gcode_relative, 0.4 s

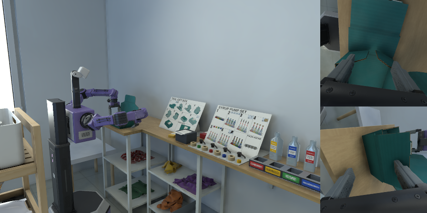R 453 -170 77, 1 86 -50, 0 50 86, 90. L 461 148 82, 0 -6 -100, 100 -2 0, 83. Base. Camera -615 -1943 602, 60 77 -19, 79 -62 0

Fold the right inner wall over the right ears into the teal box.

T1 G91 G1 X-0.1 Y37.8 Z-1.0 A-5.8 B0.1 C0.0 S82.4
T2 G91 G1 X0.0 Y0.0 Z0.0 A0.0 B0.0 C0.0 S84.0
